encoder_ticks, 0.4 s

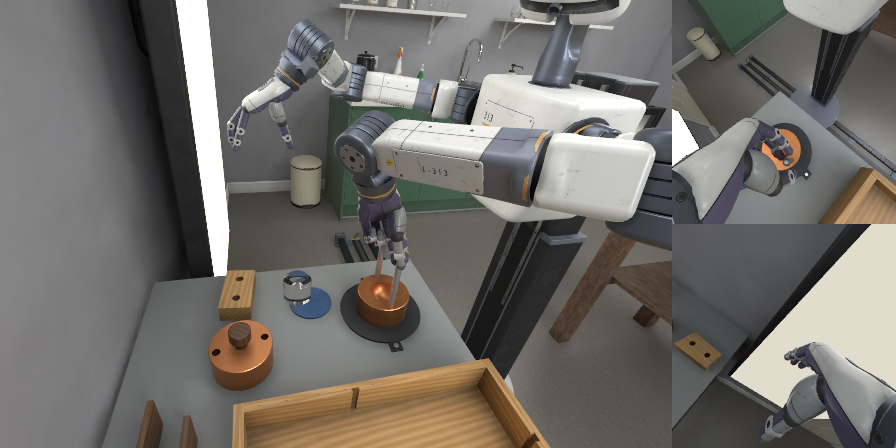R joints 92 30 -71 91 -120 91 -124, 636 -105 273, 0 0 -100, 100 0 0, 96, tips 15 -12 123, 21 106 124, 4 106 125, -13 107 122, -28 104 102. L joints 111 44 -111 105 124 -85 -48, 421 202 172, -17 47 -87, 34 85 40, 18, tips 16 -31 124, 24 -63 125, 7 -64 125, -10 -40 65, -22 -39 58. Torso joints 678. Camera 655 618 529, -22 -81 -54, -97 22 7
3098,2384,1240,3086,686,3079,641,96,15,-12,123,21,106,124,4,106,125,-13,107,122,-28,104,102,3316,2553,781,3239,3463,1078,1498,18,16,-31,124,24,-63,125,7,-64,125,-10,-40,65,-22,-39,58,678

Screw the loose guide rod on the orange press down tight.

3097,2385,1240,3087,686,3079,642,96,15,-12,123,21,106,124,4,106,125,-13,107,122,-28,104,102,3361,2679,717,3273,3479,1243,1944,18,16,-31,124,24,-63,125,7,-64,125,-10,-40,65,-21,-40,60,679
